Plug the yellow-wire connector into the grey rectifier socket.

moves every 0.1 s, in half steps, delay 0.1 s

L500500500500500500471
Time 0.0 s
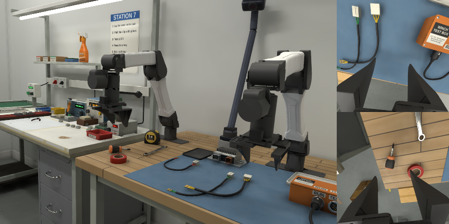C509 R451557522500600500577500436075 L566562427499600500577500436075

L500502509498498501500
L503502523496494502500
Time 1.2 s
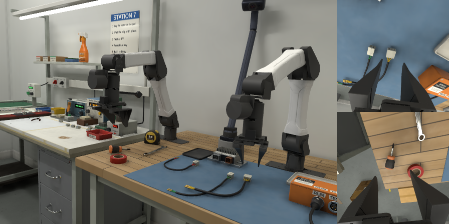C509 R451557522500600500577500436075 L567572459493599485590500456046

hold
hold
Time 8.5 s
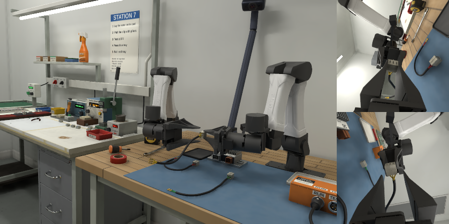C509 R529553483581495442494400499046 L533550489410498543496600495022

hold
R503502496502500499492
R506502495
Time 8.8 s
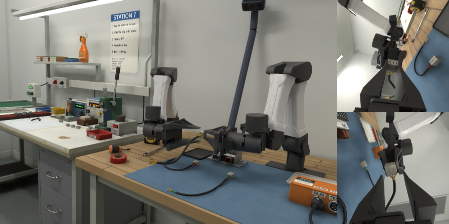C509 R529553483581495442494400499046 L533550489410498543496600495022

R508502494500500500500
R506502495
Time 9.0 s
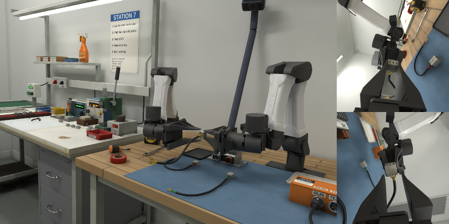C509 R529553482581496442494400499038 L533550489410498543496600495022

R505500497
R504500498
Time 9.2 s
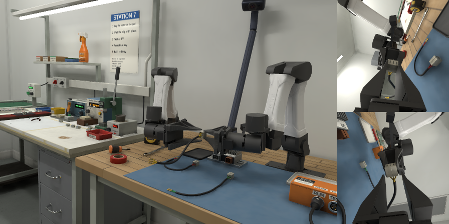C509 R530553482581495442494400499038 L533550489410498543496600495022

hold
hold
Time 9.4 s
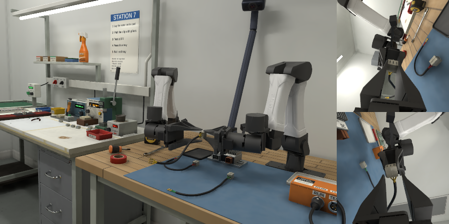C509 R531553482581495442494400499038 L533550489410498543496600495022

R502500499500500500475
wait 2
R499500498
hold
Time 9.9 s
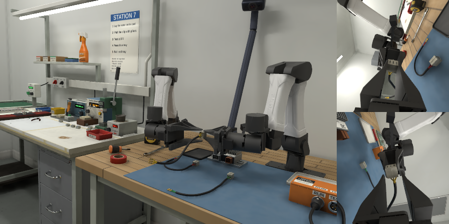C509 R531553482582495442494400499038 L533550489410498543496600495022

hold
hold
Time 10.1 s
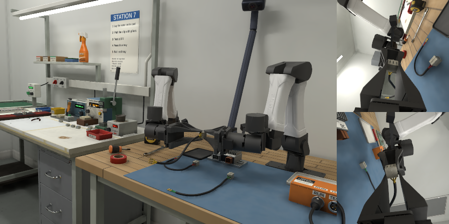C509 R531553482582495442494400499023 L533550489410498543496600495022

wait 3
L500500500499500503524
hold
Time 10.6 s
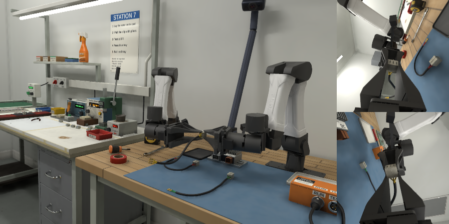C509 R531553482582495442494400499022 L533550489410498543496600495022

L500498500
hold
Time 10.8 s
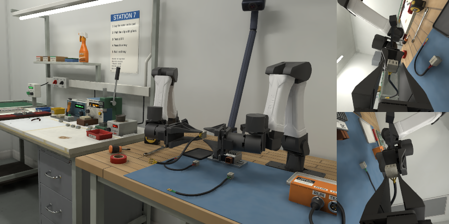C509 R531553482582495442494400499022 L533550489410498543495600495046

L507498496
L518500491
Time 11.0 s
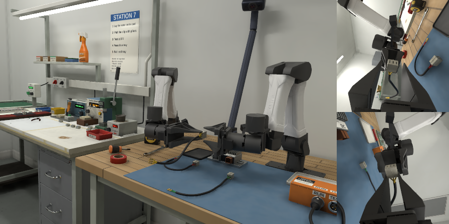C509 R531553482582495442494400499022 L533550489410498543495600494046

R501500497501502502500 L538500481499500498500
R501502497504502504500 L562498467497500495500
